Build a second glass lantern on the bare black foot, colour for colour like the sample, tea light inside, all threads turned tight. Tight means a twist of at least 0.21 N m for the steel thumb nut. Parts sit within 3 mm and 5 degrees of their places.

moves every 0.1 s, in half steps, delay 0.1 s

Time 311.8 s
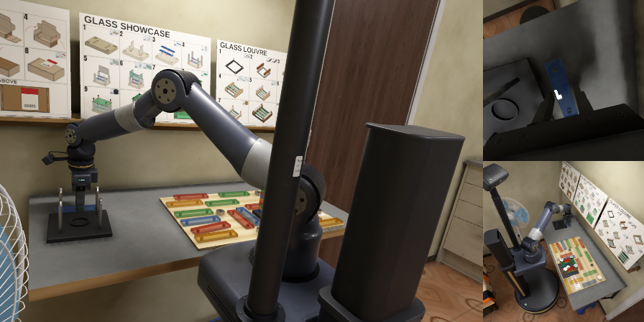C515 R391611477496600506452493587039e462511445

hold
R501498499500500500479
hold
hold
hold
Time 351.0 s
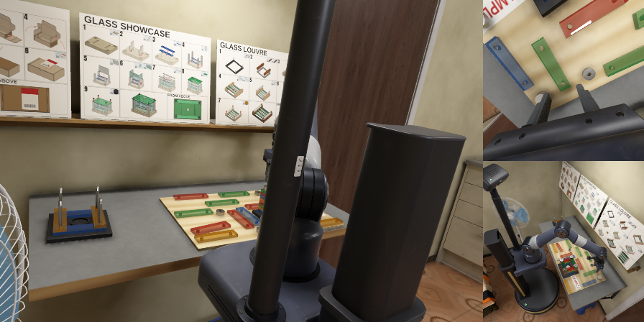C515 R550598561499600500404499471052e543498487

R560516545
R541512530
R519506515
hold
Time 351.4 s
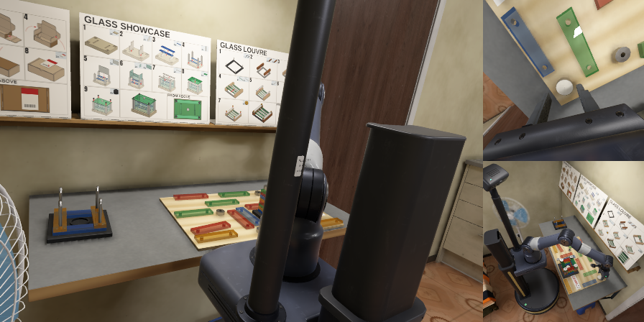C515 R559601568500600500404500471052e548507492

hold
R500498497
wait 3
R497498497
hold
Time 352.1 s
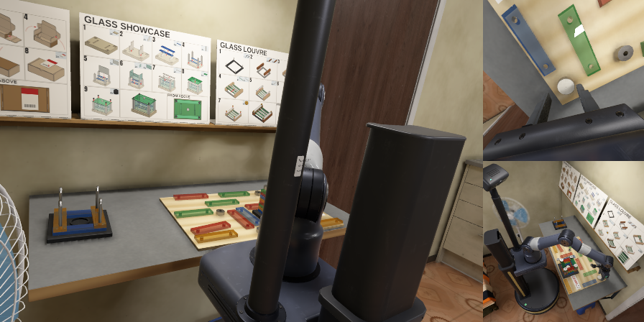C515 R559601568500600500404500471052e548506492

hold
hold
R496512496
R493524496
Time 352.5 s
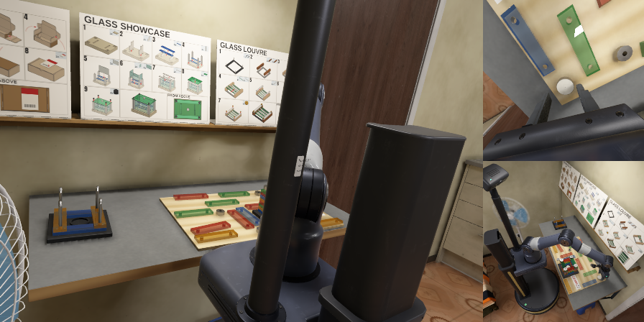C515 R559602568500600500404500471052e547507492

R494522497
R499512499500502500500
R500512497
R500518497
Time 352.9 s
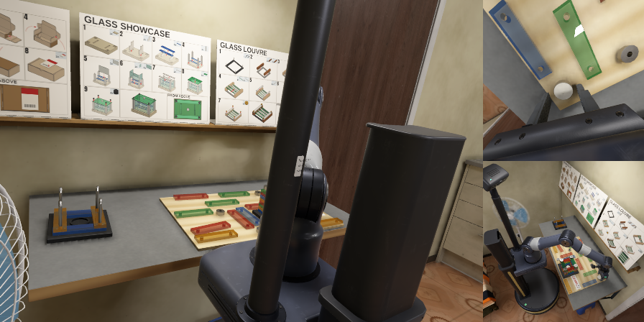C515 R558607568500600500404500472052e547509494

R500516497
R500508500
hold
R500500497
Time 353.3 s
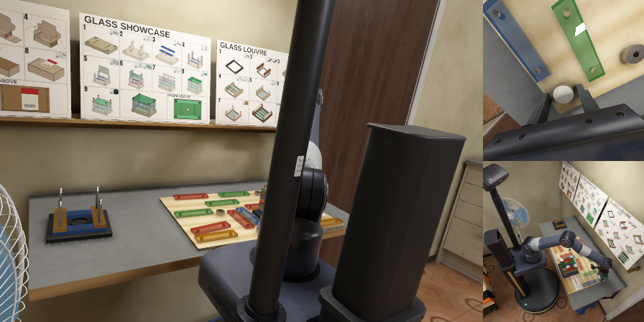C515 R558609568500600500404500472052e547510494

R500498497500500500475
hold
hold
hold
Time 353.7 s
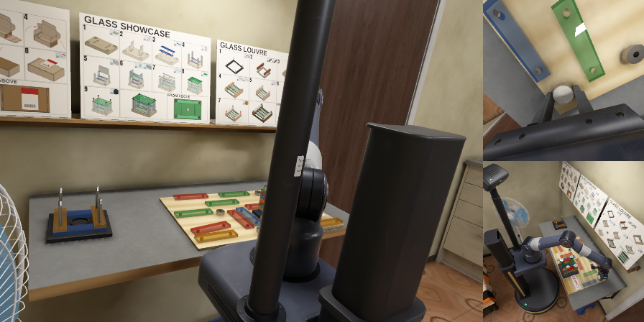C515 R558609568500600500404500472037e547510494

hold
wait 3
R500482497
R497464494
R480458481
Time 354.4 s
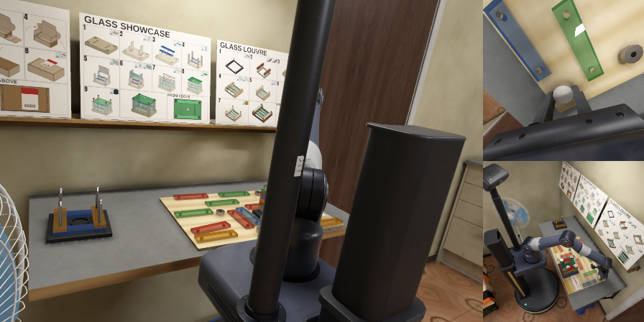C515 R558606568500600500404500472036e547508493

R456464465500502500500
R435466450500506500500
R423468439500508500500
R417470433500508500500
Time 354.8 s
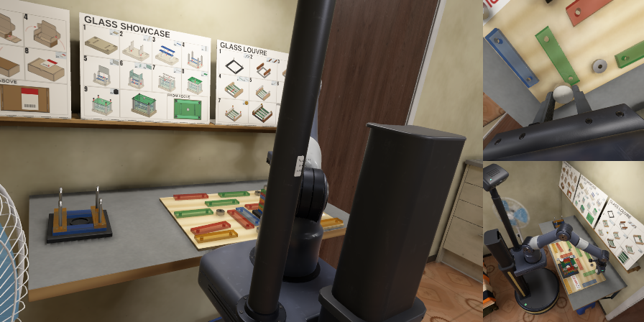C515 R545598558500600500403500475036e540496485

R417472433499510501500
R416474435499510501500
R416474435499510501500
R417476433499510501500
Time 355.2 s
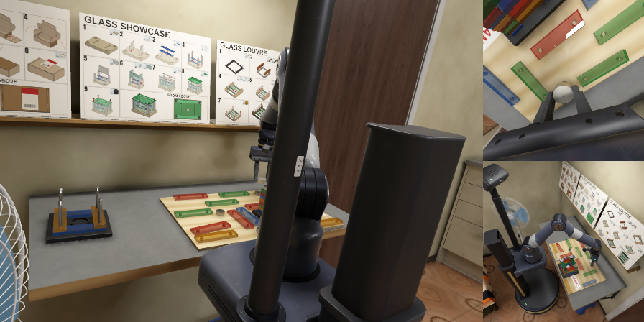C515 R526593544500600500402500483036e531485475

R419478435500510500500
R416478435500508500500
R416478435499508501500
R417480433499510501500
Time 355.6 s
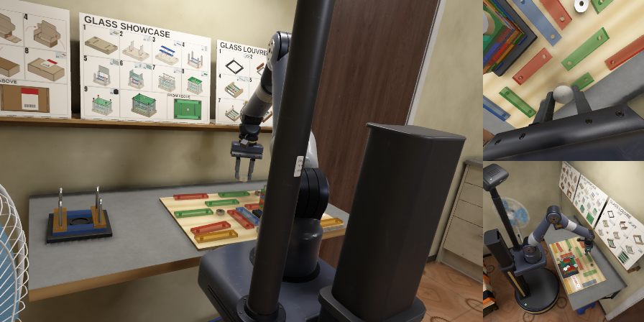C515 R507588530501600500401501490036e524478464

R417480433499510501500
R417480436500510503500
R417482436500510503500
R417484433499508501500
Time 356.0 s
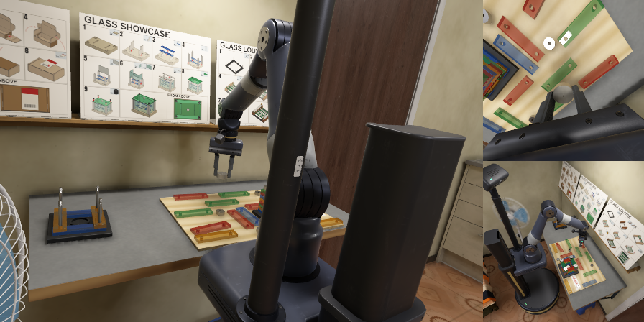C515 R491585518500600500400500497036e519475457

R417482433499508501500
R416484435500510500500
R417484436500510500500
R417486436499510501500
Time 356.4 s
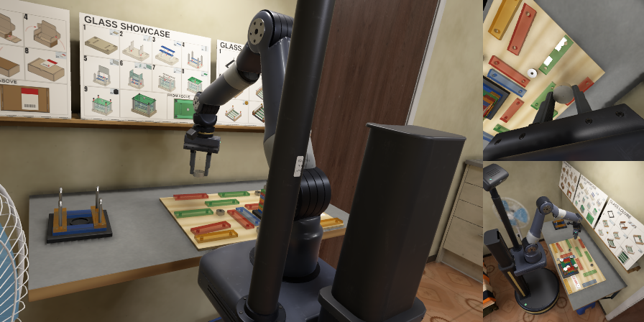C515 R470581502501600501400501505036e512472447

R417488433499510501500
R417488433499510501500
R416490435499508501500
R416492435499508501500
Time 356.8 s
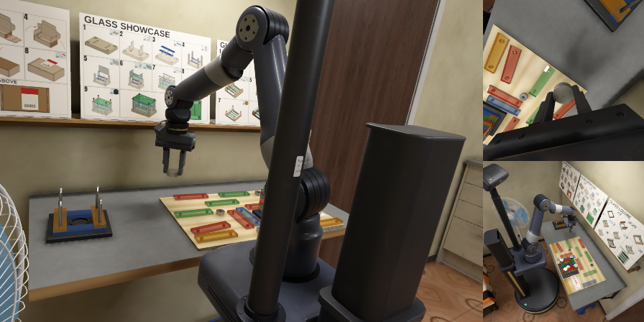C515 R451578488501600500401501512036e505473442

R416492432499510501500
R417494433499510501500
R419496435499510501500
R417500436499510501500
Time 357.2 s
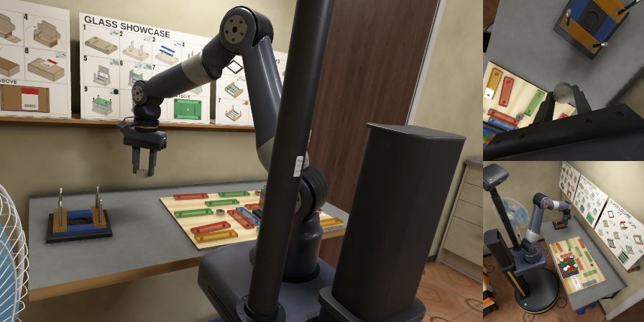C515 R432577473501600500402501520036e496475437

R416504435499510501500
R419508435500510503500
R420514436500508503500
R424528440499506501500
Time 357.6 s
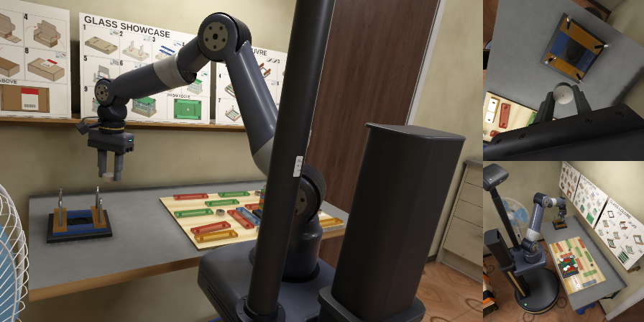C515 R413580459500600500404500527036e484481433

R432542447500506500500
R458544466
R482538484
R496522496
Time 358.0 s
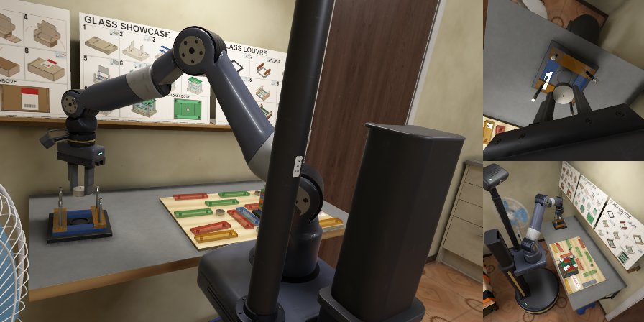C515 R403589451500600500404500529036e475489431

R501506499499500501500
R503498500
hold
hold
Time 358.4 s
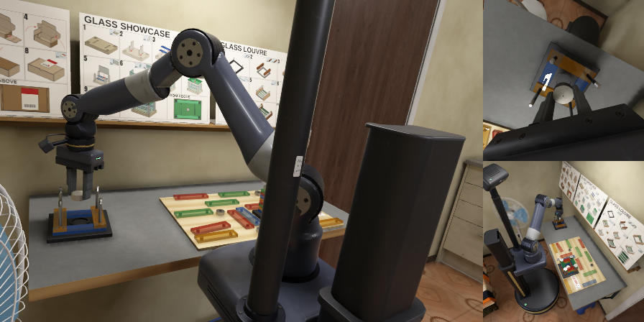C515 R403590451500600500404500529036e474489431

hold
R504498501
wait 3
R503512503
R503528503
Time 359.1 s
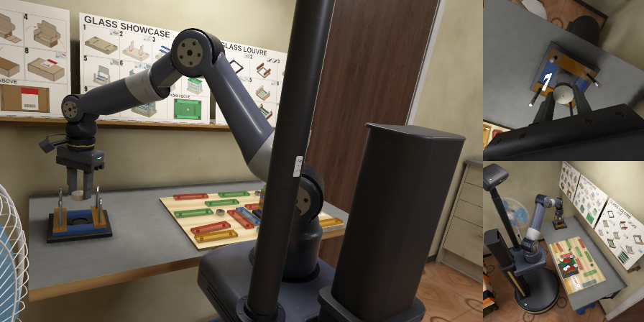C515 R403590451500600500404500529036e474490432

R501546501
R501556501
R501556501
R503548500
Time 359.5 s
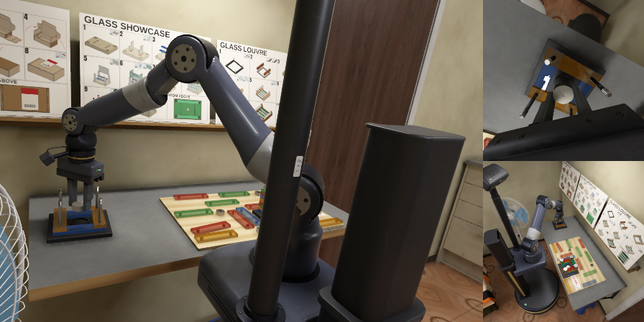C515 R403601452500600500404500529036e470495433

R503532500
R503518500500500500510
R501504499500500500506
R501500499
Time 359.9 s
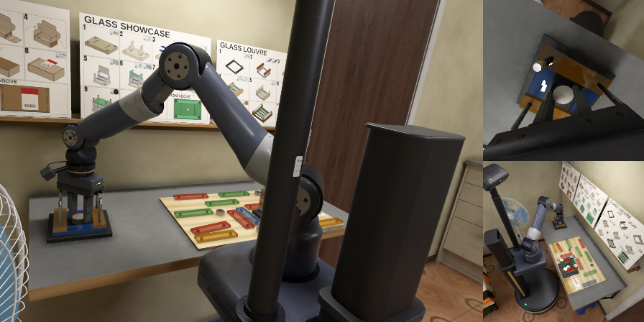C515 R403607452500600500404500529039e468497434

hold
hold
hold
R503478500
R504454501
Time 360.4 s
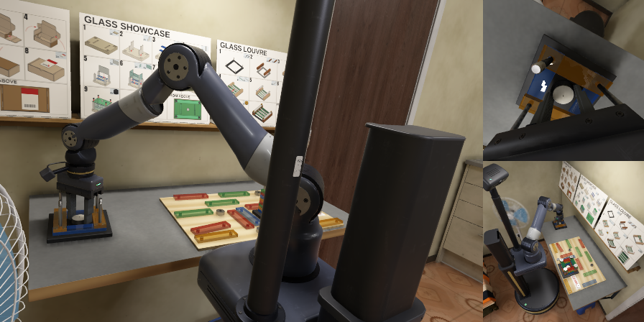C515 R403606451500600500404501529042e468496433

R510428504501502501500
R522412509500504500500
R540408518500510500500
R559422531500516500500
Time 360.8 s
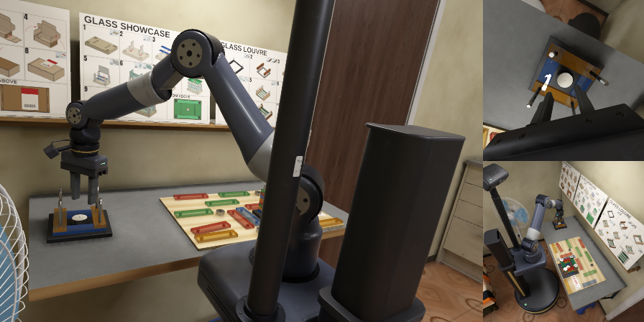C515 R407589454500600500406500533042e478487432

R578446540500522500500
R589474545500528500500
R596496549500530500500
R598512551499530499500
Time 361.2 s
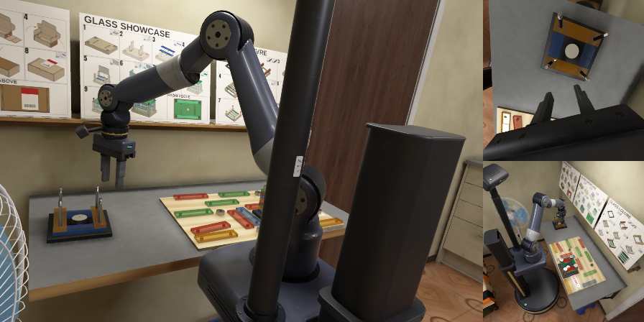C515 R423581462499600500413499548042e488479434

R594522549499528499500
R591528549501528499500
R592534548501528499500
R591538547500526500500
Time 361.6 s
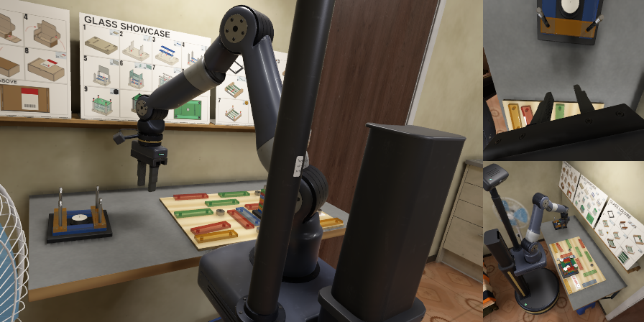C515 R446588474500600500427500568042e500474439

R591542547500528500500
R588542547501528499500
R586542545501526499500
R583542542500524500500
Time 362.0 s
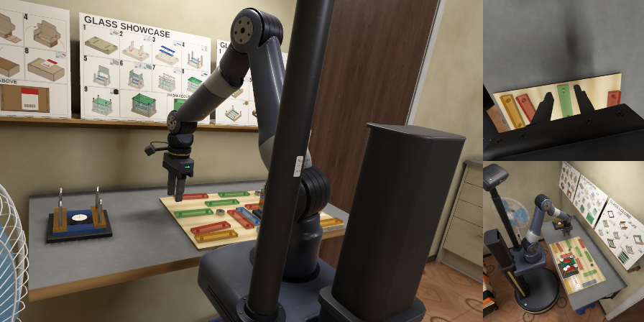C515 R463596482500600500441500580042e504474443

R566532535500518500500
R545520523501510499500
R523508511
hold
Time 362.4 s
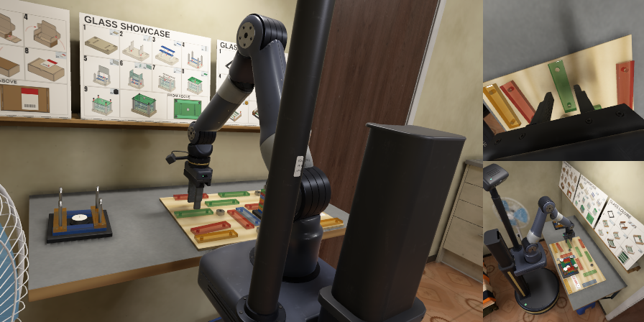C515 R475602489500600500450500587042e507475450

hold
hold
hold
R501512501
R503524500
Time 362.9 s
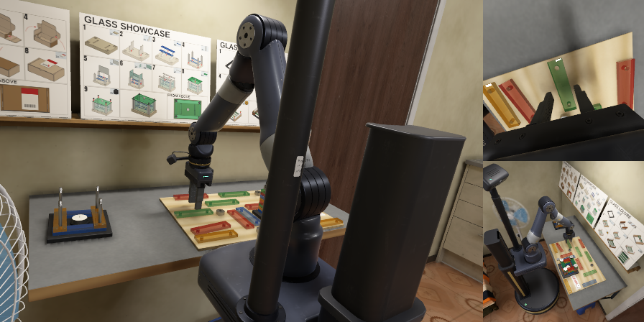C515 R475603489500600500450500587042e507475450

R503528500
R503524500
R501518501
R500510500
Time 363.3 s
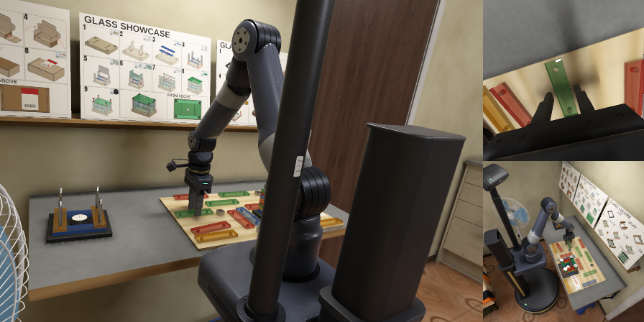C515 R476609489500600500450500587042e504478454

hold
hold
R503498500500500500477
hold
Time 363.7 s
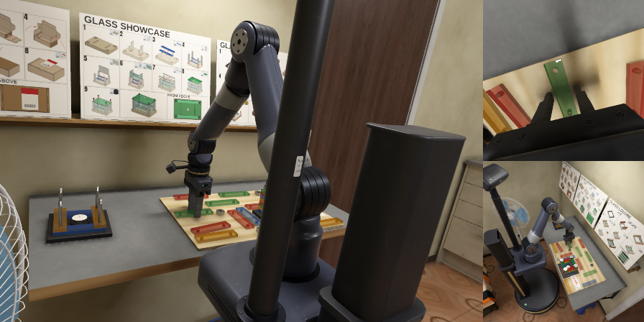C515 R476609489500600500450500587039e504478455

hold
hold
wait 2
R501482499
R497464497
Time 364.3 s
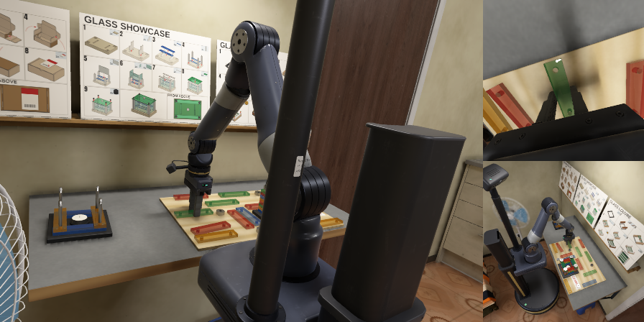C515 R476609489500600500450500587029e505478454

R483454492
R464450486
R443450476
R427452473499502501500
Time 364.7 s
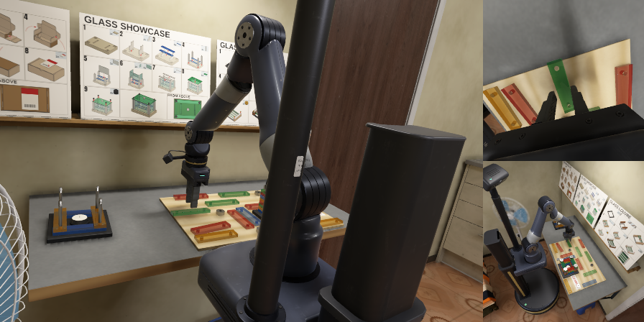C515 R470599487500600500450500587023e506474447

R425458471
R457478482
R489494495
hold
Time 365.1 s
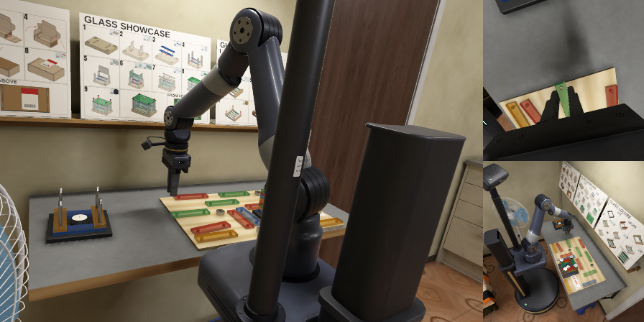C515 R457592482500600500451500587019e503474443

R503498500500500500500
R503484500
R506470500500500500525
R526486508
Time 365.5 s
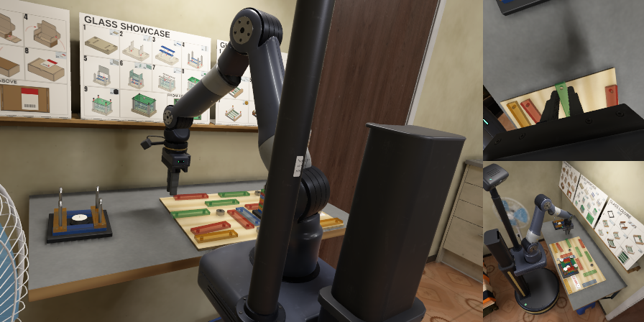C515 R458590483500600500451500587019e505473442

R546512515
R559542522
R562560522
R549556515
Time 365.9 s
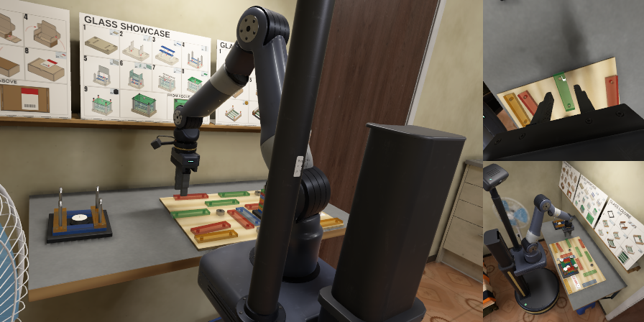C515 R468595486500600499451501587044e507474447

R531540510
R514520505
R507506501
hold
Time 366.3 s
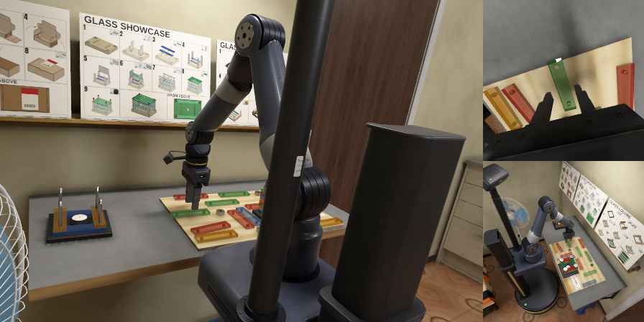C515 R473602488500600499451501587044e506475450

hold
R499510499
R499524499501500501500
R499528499
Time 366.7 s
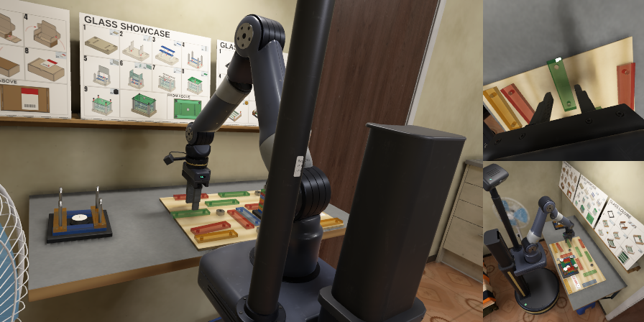C515 R473604488500600500451500587044e505476451

R501526499
R501518499
R503508500
R501502501
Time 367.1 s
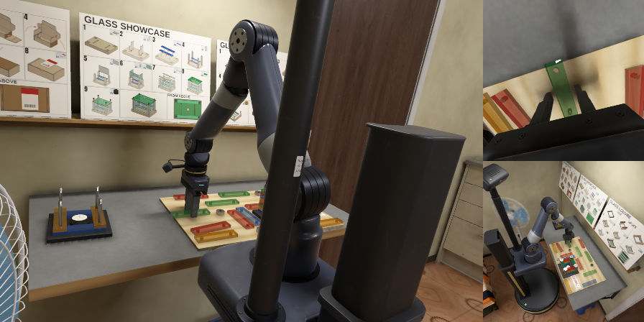C515 R473609488500600500451500587044e503478454

hold
hold
R501498499500500500475
hold
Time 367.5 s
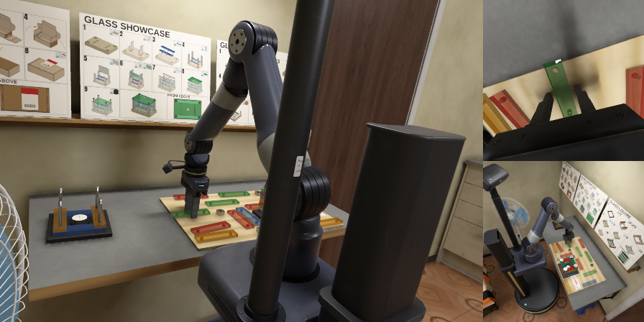C515 R473609488500600500451500587041e503479454

hold
hold
hold
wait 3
R501482499
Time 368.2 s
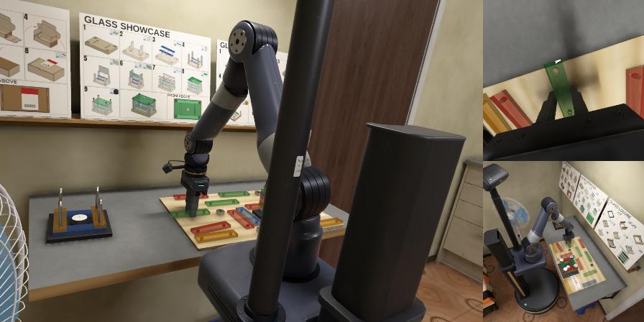C515 R473609488500600500451500587029e503479454

R499466499
R487456493
R468450487
R446450479
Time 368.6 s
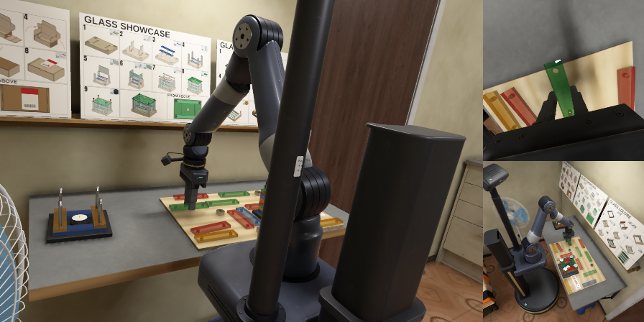C515 R469601486500600500451500587029e505475448

R428450474500502500500
R421454470
R417456469
R414460469
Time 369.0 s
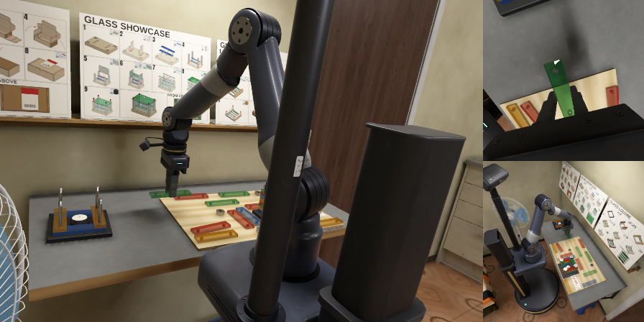C515 R452590480500600501452500588029e501474442

R414464469
R413466468499502501500
R413470468
R413474468
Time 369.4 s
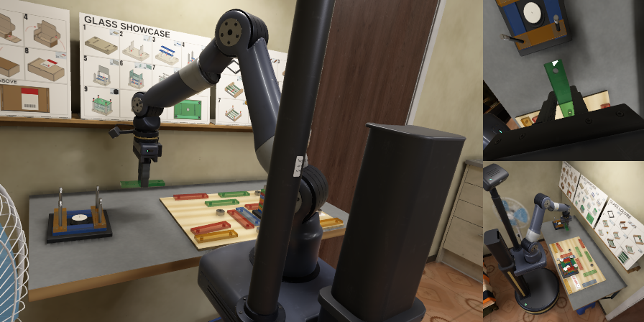C515 R432583474500600500453500588029e494477439

R411480466
R411486466
R410492468499502501500
R414504469
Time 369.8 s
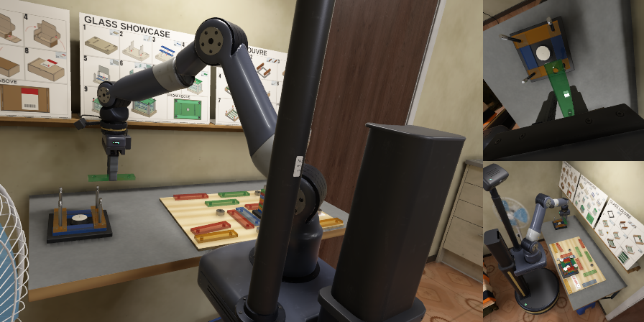C515 R412580467501600500453500588029e482484437

R421512470
R440516477
R461516486
R483510495
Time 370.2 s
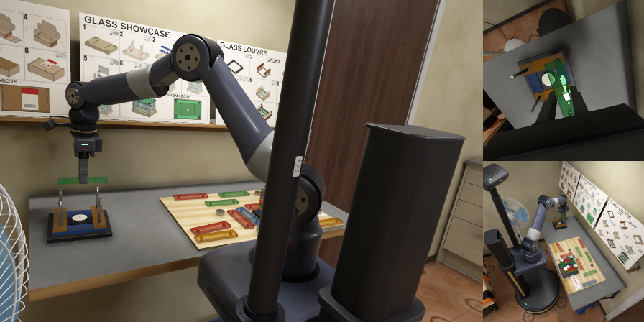C515 R399584462500600500453500589029e474491436

hold
hold
hold
hold
R503502500
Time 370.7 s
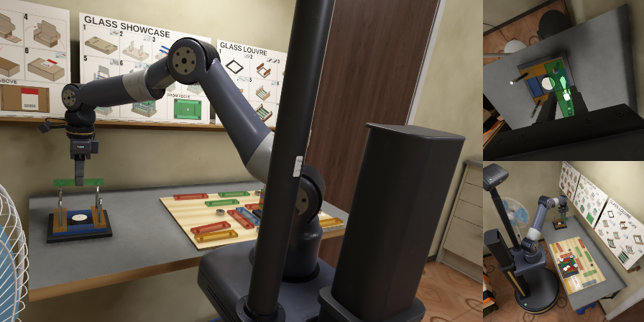C515 R397585462500600500453500588029e472493436

R504506498
R504508498
R501510499
R503522500
